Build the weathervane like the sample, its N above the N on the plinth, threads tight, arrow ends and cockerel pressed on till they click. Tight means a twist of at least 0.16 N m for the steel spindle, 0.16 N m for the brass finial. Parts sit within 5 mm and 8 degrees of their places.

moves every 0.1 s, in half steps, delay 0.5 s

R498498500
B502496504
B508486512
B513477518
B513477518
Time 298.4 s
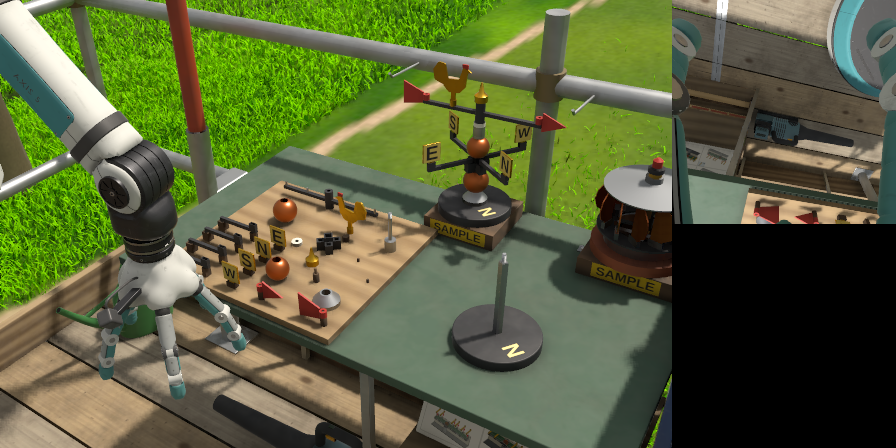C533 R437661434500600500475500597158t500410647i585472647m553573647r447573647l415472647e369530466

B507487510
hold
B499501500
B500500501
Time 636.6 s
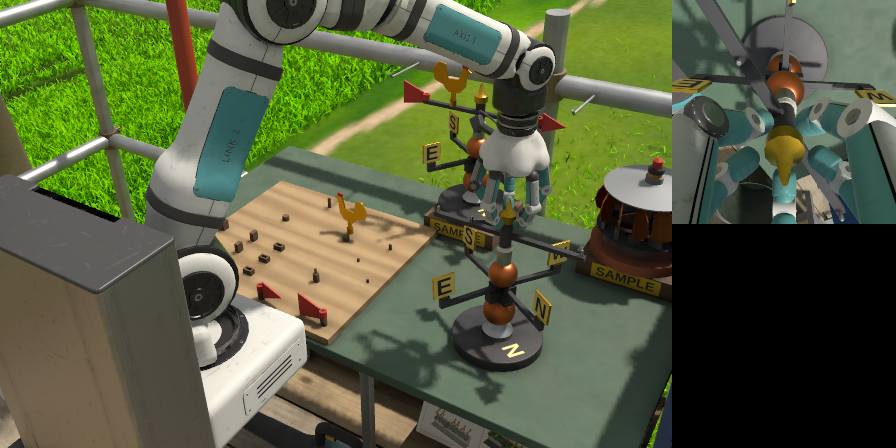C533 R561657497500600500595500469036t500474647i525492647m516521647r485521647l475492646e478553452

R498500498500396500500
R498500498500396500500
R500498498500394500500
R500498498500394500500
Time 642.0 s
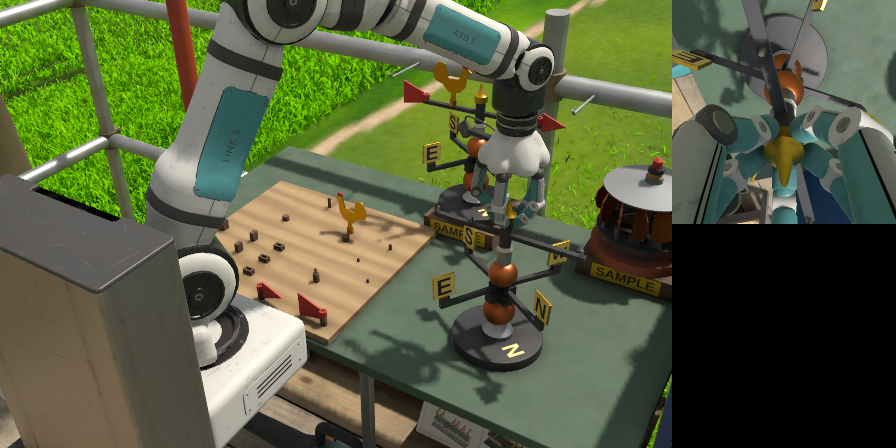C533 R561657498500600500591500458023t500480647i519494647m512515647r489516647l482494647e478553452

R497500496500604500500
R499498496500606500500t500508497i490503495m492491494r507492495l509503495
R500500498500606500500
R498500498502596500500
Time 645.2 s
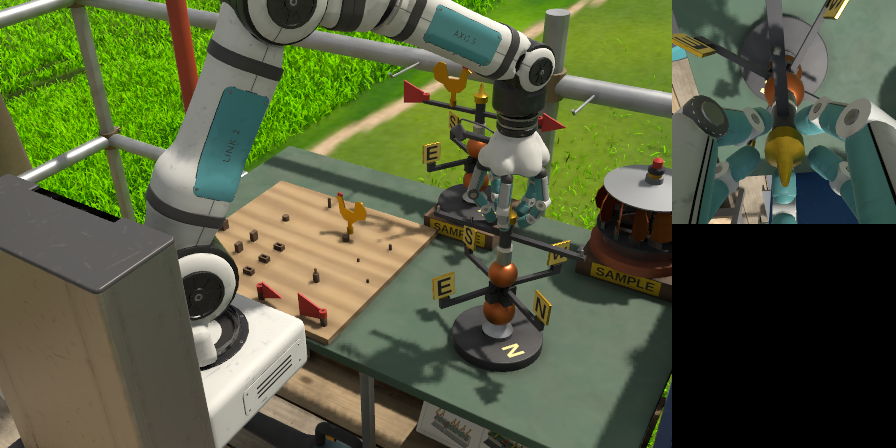C533 R561657497500600500599500512036t500474647i525492647m516521647r485521647l475492647e478553452

R498498498500394498500
R500500498500396498500
R498500498500396500500
R498500498500394500500
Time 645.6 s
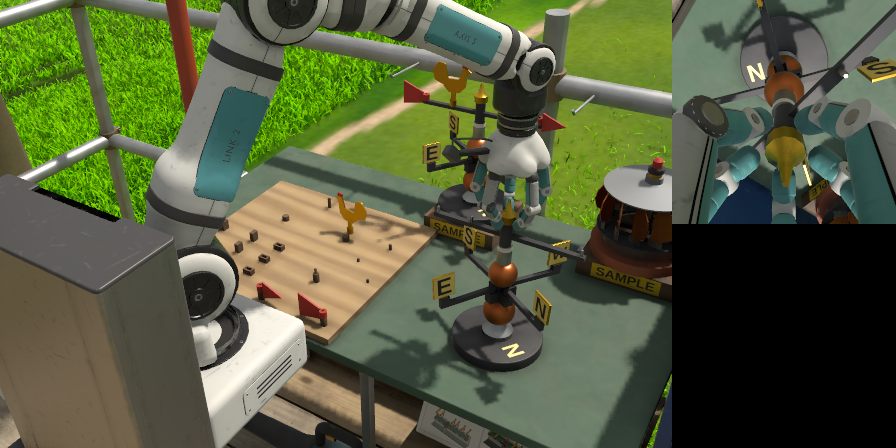C533 R561657497500600500560500580036t500474647i525492647m516521647r485521647l475492647e479553452

R500498498500394500500
R500498498500394500500
R500500498500410500500
R498500498500432500500
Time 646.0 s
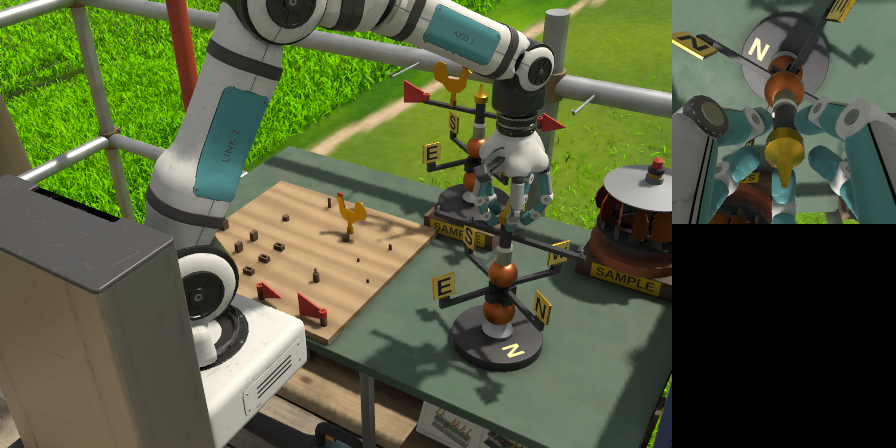C533 R561657497500600500495500600036t500474647i525492647m516521647r485521647l475492647e478553452

R498500498500460500500
hold
hold
Rt500502500i498501500m499499500r501499500l502501500
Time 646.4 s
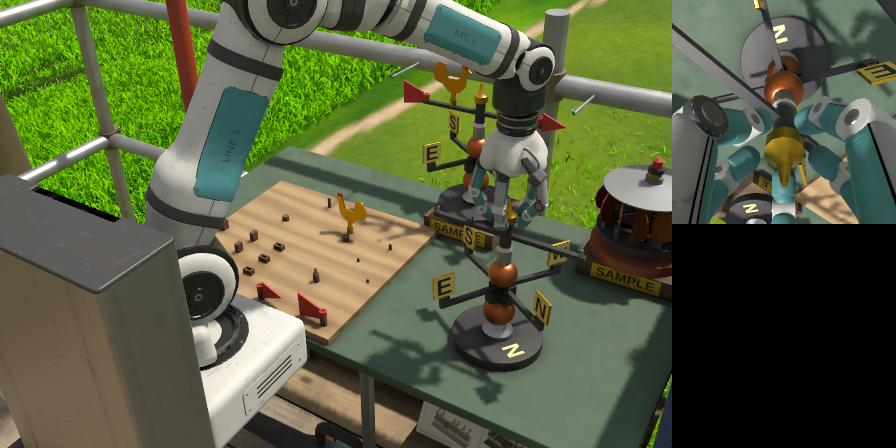C533 R561657497500600500422500562036t500474647i525492647m516521647r485521647l475492647e478553452

Rt500505500i495502500m497496500r503496500l505502500
Rt500506500i494502500l505502500
Rt500506500i494502500m496496500r503496500l506502500
Rt500506500i494502500m496495500r503496500l506502500
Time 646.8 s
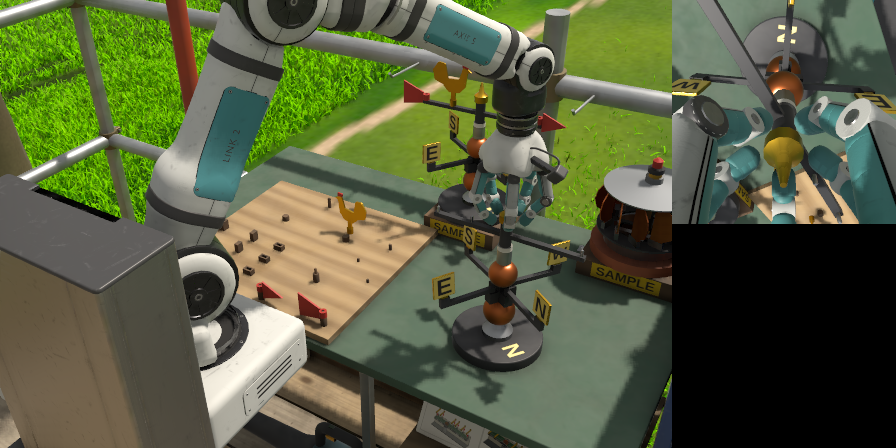C533 R561657498500600500412500547036t500474647i525492647m516521647r485521647l475492647e478553452

Rt500501499i494502499r503496499l501500499
Rt500503498i495501497m498497498r502497498l505501497
Rt500506497i491503495m495493495r505493496l510503495
Rt500508496i490504494m494492494r506492495l512504494
R500498498500520500500r506492495
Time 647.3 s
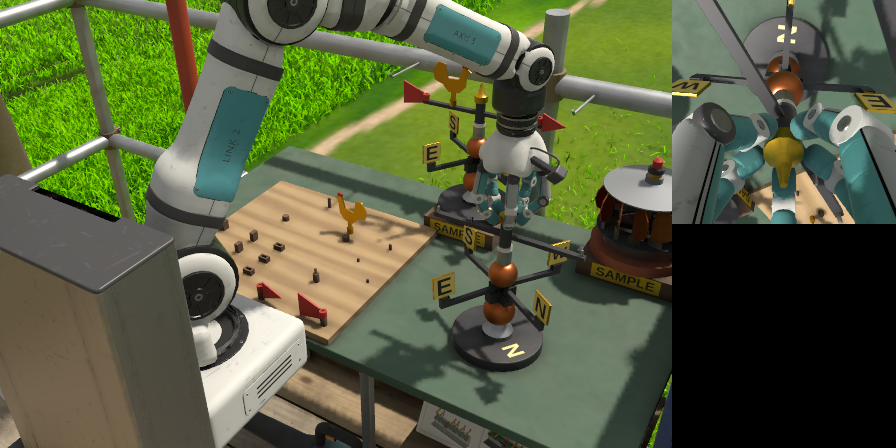C533 R561657498500600500412500548026t500480647i519494648m513517647r488517647l480494648e478553452

R500498498500544500500l511503495
R498498498502572500500
R498498498502594500500
R500498498500604500500
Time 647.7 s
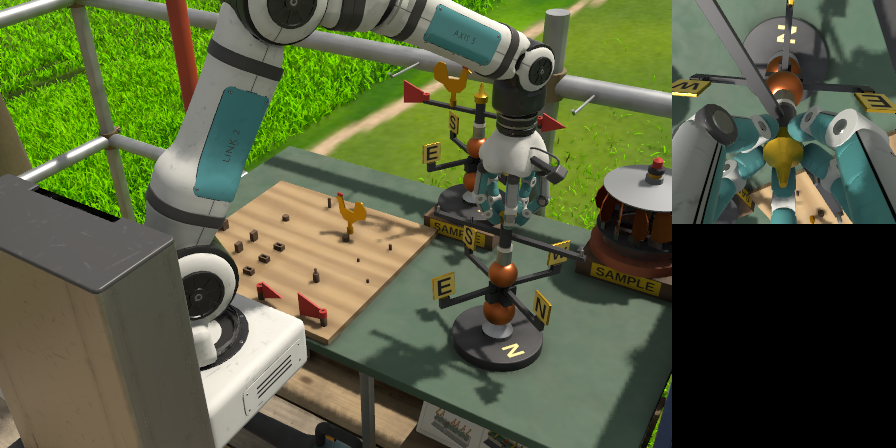C533 R561657497500600500412500548023t500481647i518494647m512516647r488516647l481494647e478553452

R500498498500606500500
R498498498500608500500
R498498498500608500500
R500498498500606500500
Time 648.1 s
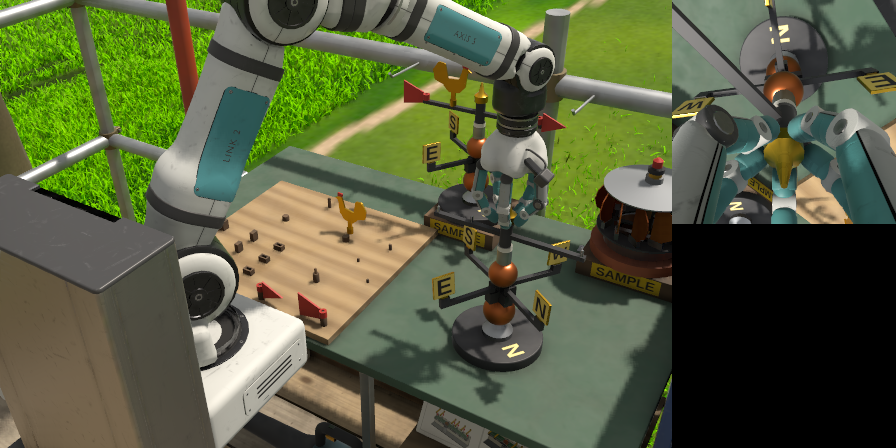C533 R561657498500600500431500572023t500481646i518494647m512516647r489516647l481495647e478553452

R500498498500606500500
R499498496500608500500r504491495l511501495
R499498496500608500500
R499498496502606500500
